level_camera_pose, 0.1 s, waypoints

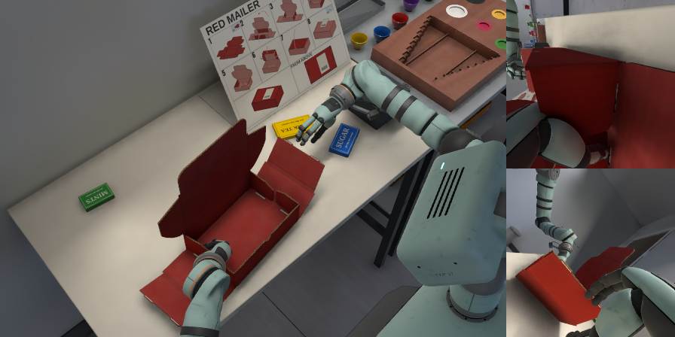R 120 1020 847, -51 78 -36, -57 -62 -55, 45, tips 12 10 104, 18 68 105, 4 69 105. L -122 1100 582, -54 72 44, -68 -7 -73, 0, tips 16 -29 105, 17 -39 104, 3 -38 103. Base. Camera 1116, -1 80 60, 100 1 0
R530755462449578464443438445045t500500500i500500500m500500500 L469775395446572544432493427000t500500500i500500500m500500500 B500500500

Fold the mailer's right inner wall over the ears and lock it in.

R529760462450578463443438446046 L469778395445570546432494427000t500474489i499514492m501504498 B500501500
